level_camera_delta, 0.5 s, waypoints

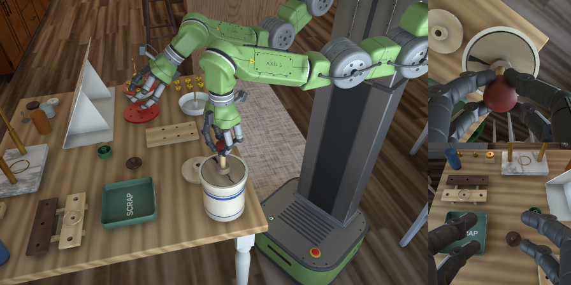R -247 520 817, -71 68 -19, -26 0 97, 47, tips 18 -31 146, 18 31 147, -18 31 146, -18 -31 147. L -2 582 650, -1 100 0, 70 1 -72, 7, tips 20 11 145, 18 -12 144, -18 -12 144, -18 13 144. Base. Camera 831, -3 66 75, 100 4 0

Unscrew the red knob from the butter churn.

R500500500500500500501t500500500i500500500m500500500r500500500 L501509501501370498493t498486493i500522489m500521490r500478489 B500500500
